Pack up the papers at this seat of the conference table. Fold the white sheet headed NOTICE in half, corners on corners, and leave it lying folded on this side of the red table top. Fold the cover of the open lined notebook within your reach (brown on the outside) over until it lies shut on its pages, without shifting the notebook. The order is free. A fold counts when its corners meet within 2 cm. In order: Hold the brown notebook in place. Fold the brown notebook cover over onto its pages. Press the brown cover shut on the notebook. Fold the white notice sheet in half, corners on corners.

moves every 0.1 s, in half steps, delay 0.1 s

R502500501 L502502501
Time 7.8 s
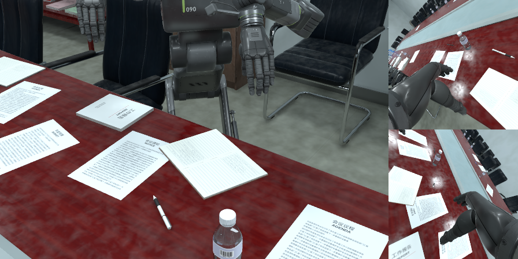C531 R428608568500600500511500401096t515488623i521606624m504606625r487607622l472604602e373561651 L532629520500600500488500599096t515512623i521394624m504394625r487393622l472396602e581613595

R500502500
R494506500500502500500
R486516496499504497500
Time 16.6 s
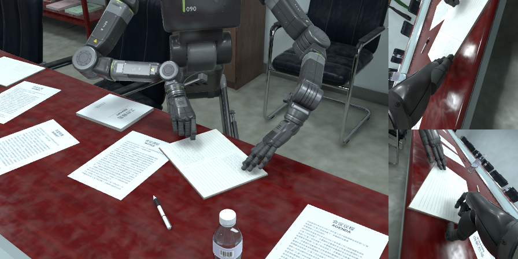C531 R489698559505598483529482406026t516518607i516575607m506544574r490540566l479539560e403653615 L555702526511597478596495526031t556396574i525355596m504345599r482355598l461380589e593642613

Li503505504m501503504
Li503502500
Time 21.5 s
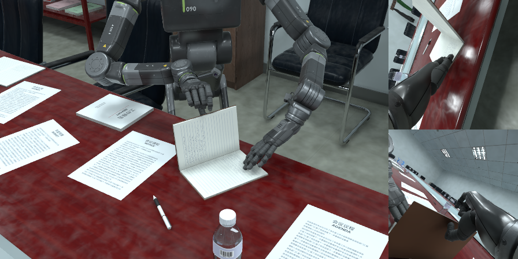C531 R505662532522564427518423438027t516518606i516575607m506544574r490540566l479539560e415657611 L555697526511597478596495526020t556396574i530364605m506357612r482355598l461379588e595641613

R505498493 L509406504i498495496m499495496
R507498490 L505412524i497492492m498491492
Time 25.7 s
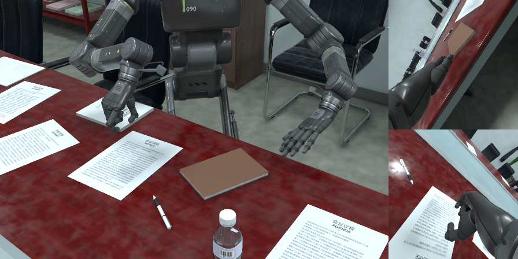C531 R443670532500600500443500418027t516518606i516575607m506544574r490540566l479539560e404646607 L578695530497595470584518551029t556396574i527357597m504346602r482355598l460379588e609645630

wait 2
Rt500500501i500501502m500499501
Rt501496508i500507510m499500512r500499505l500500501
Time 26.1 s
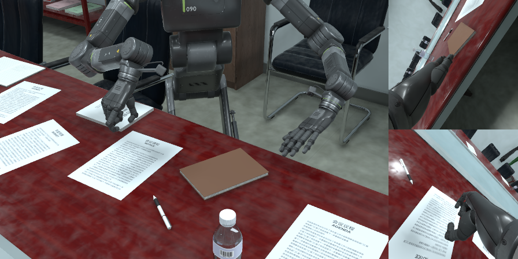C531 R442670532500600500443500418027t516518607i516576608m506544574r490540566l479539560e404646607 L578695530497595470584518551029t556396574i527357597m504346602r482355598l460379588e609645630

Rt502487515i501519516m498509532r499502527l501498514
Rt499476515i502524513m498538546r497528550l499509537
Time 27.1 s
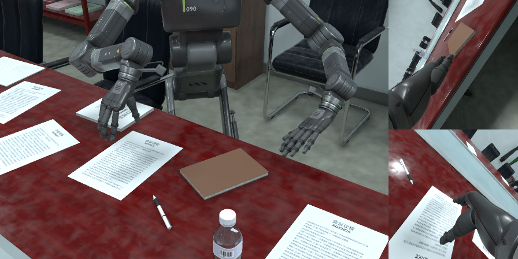C531 R443670532500600500443500418096t515488623i521601626m504607625r488606622l473600604e404646607 L578695530497595470584518550029t556396574i527357597m504346602r482355598l460379588e609645630

R499552502
R497568501
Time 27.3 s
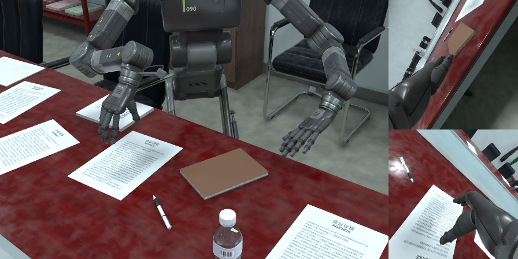C531 R443676532500600500443500418096t515488623i521601626m504607625r488606622l473601604e404648609 L578695530497595470584518550029t556396574i527357597m504346602r482355598l460379588e609645630

R497576501
R497580503
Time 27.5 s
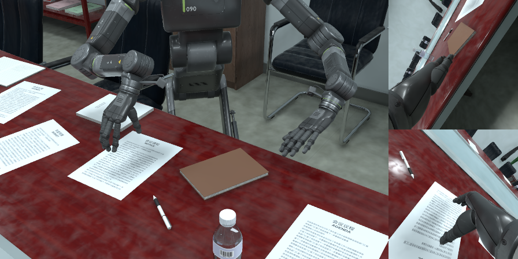C531 R442684532500600500443500418096t515488623i521601626m504607625r488606622l473601604e405651611 L578695530497595470584518550029t556396574i527357597m504346602r482355598l460379588e609645630

R498572504
R499556502
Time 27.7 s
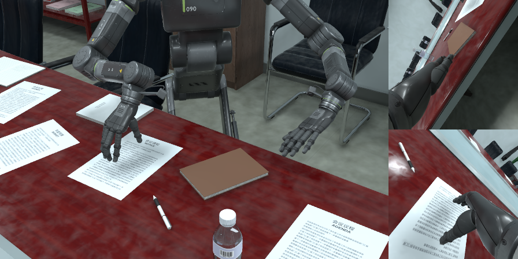C531 R442692532500600500443500418096t515488623i521601626m504607625r488606622l473601604e405653613 L578695530497595470584518550029t556396574i527357597m504346602r482355598l460379588e609645630

R500534500e500504504
R499514502
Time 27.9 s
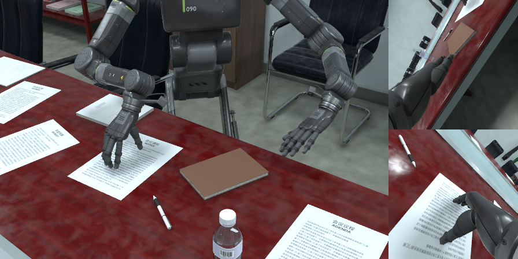C531 R442696532500600500443500418096t515488623i521601626m504607625r488606622l473601604e406654614 L578696530497595470584518551029t556396574i527357597m504346602r482355598l460379588e609645630

hold
hold
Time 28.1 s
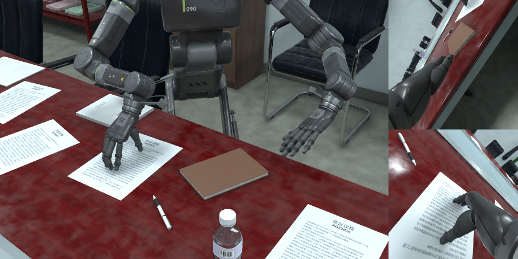C531 R442696533500600500443500418096t515488623i521601626m504607625r488606622l473601604e405654614 L578695530497595470584518550029t556396574i527357597m504346602r482355598l460379588e609645630

hold
R500506500
R500516500
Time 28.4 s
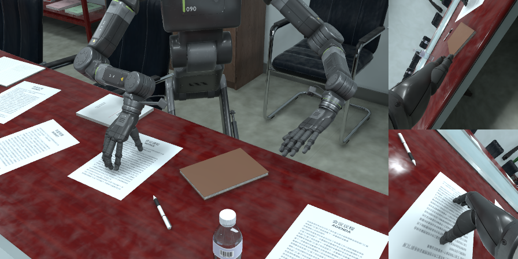C531 R442696532500600500443500418096t515488623i521601626m504607625r488606622l473601604e405654614 L578695530497595470584518550029t556396574i527357597m504346602r482355598l460379588e609645630

R501520503
R501518503
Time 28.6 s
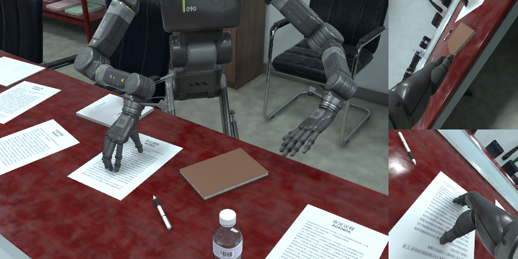C531 R442697532499600499443499418096t515488623i521601626m503607625r488606622l473601604e406654614 L578695531497595470584518550029t556396574i527357597m504346602r482355598l460379588e609645630

Ri500505499m501500501 L498502499
R499514502i500506498
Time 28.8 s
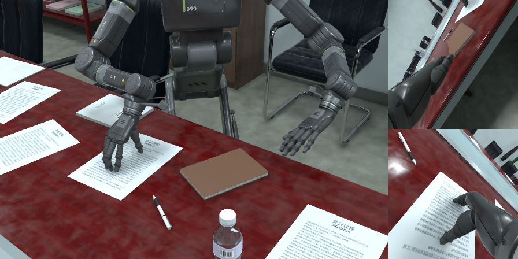C531 R442697532499600498443498418096t515487623i521603625m503607625r488606622l473601604e406654614 L578695531497595470584518550029t556396574i527357597m504346602r482355598l460379588e609645630

R498512504
Ri500501500
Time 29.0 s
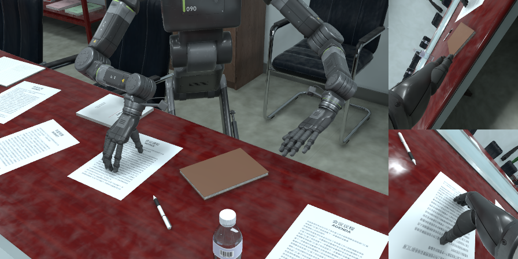C531 R442697532499600498443498418096t515488623i521607624m503607625r488606622l473601604e406654614 L578696530497595470584518550029t556396574i527357597m504346602r482355598l460379588e609645630

Rm502500501
hold
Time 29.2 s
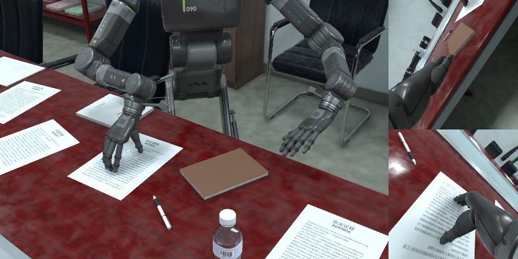C531 R442697532499600498443498418096t515488623i521606624m503607625r488606622l473601604e406654615 L578695530497595470584518550029t556396574i527357597m504346602r482355598l460379588e609645630

hold
Rt500515501m500486500r499491501l499489505
Rt499518502i501498501m500481501r499488502l499490505
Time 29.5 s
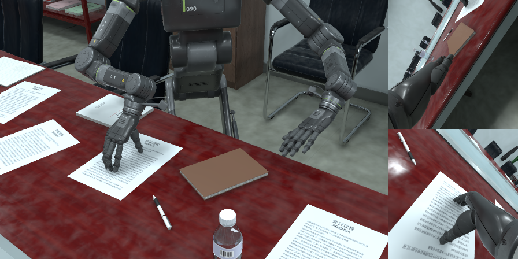C531 R442697532499600498442498418096t516488623i521605624m504606625r488606622l473601604e406654615 L578695530497595470584518550029t556396574i527357597m504346602r482355598l460379588e609645630

Rt499520501m500481501r500488501
Rt500523498m500487500r500491500l500498501
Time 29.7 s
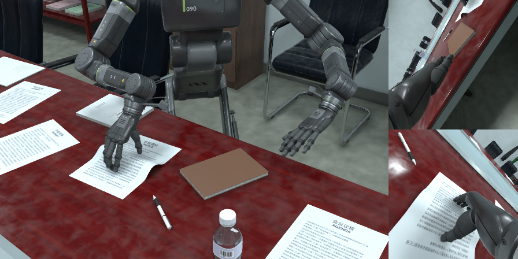C531 R442697532499600498443498418088t515498624i521604625m504596625r487597623l472591608e406654614 L578695530497595470584518550029t556396574i527357597m504346602r482355598l460379588e609645630

Rt501512500i500498501r500493499l500497501
R498516504t501504500r500494498l500498500
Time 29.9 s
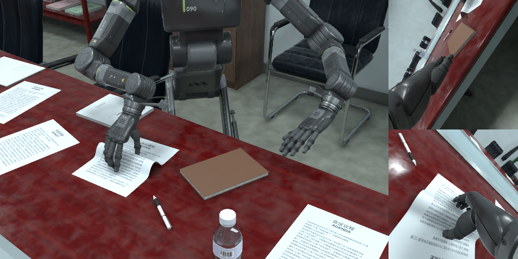C531 R442697532500600499443499418073t514509623i522603625m504590625r487591623l472591609e406654614 L578695530497595470584518550029t556396574i527357597m504346602r482355598l460379588e609645630

R498514504502500501500t501499501i500499500
Rt501499501i500502500l500503499
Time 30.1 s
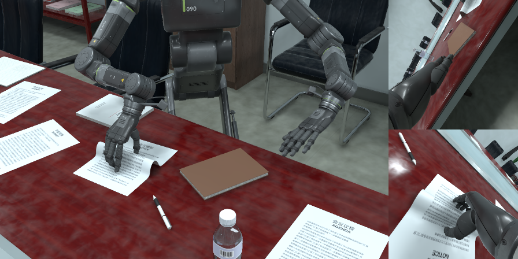C531 R442697532500600499443499418070t514509624i522601626m504588625r487587622l473587610e406654614 L578695530497595470584518550029t556396574i527357597m504346602r482355598l460379588e609645630

Ri500504499
R500516504t501499501i500502499
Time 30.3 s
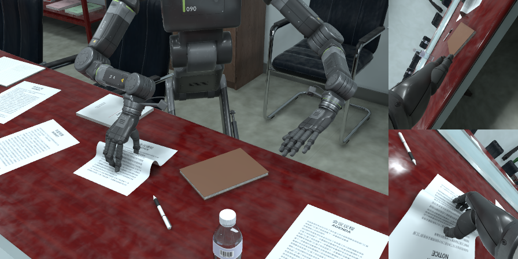C531 R442697532500600499443499418070t515509624i522601626m504587625r487586621l473587610e406654614 L578695530497595470584518550029t556396574i527357597m504346602r482355598l460379588e609645630

Ri500498500
Rt501498500i500496500
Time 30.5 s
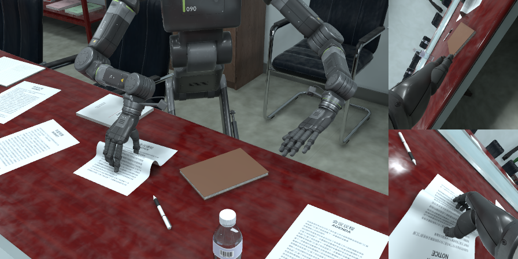C531 R442697532500600500443500418070t514509624i522602625m504587625r487586621l473589609e406654614 L578695530497595470584518550029t556396574i527357597m504346602r482355598l460379588e609645630

Rt501506500m500493500r500492500l497504499
Rt501522500i500487502m500489502r499488501l495494502
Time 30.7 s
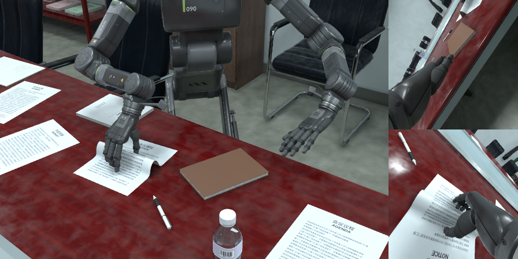C531 R442697532500600500443500418069t514509624i522599625m504586625r487586621l472589609e406654614 L578695530497595470584518550029t556396574i527357597m504346602r482355598l460379588e609645630

Rt500525501i500481502m499491503r498489502l498482504
Rt500527500i502483502m499491503r499489501l498482503
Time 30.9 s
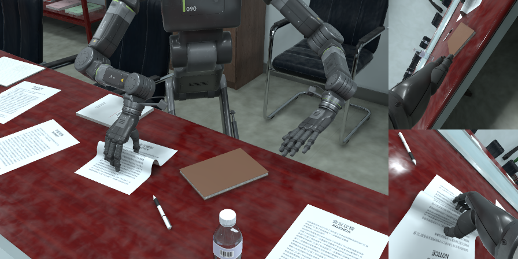C531 R442697532500600500443500418054t514517625i522592627m504580626r487577622l468587610e406654614 L578695531497595470584518550029t556396574i527357597m504346602r482355598l460379588e609645630

Rt500531495i501485501m500489501r500488500l499487502
Rt503535488i500486500m500488500r501487499
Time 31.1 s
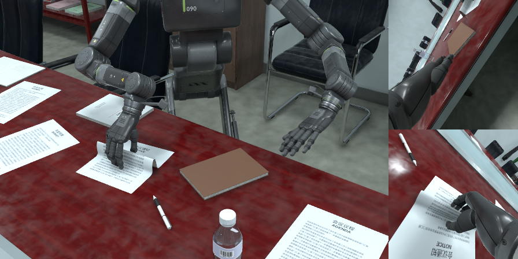C531 R442696532499600499443499418030t514534625i523580628m503577627r486570623l469572613e406654614 L578695531497595470584518550029t556396574i527357597m504346602r482355598l460379588e609645630

Rt502514496i499485499m500488500r502487498l498500500
Rt501495502i499484498m501489500r502488497l499500500
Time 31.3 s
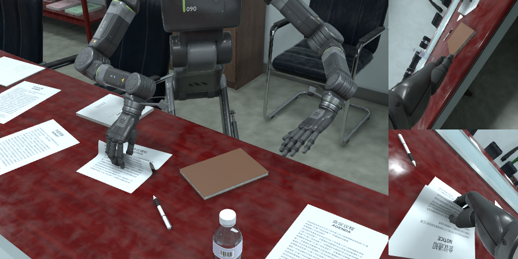C531 R442696531499600498443497418002t515554619i523573628m503569627r486563623l467569613e406654614 L578695530497595470584518550029t556396574i527357597m504346602r482355598l460379588e609645630

Rt500489504i499483497m501487498l500499500
Rt500490503i499482496m501486496l501498500
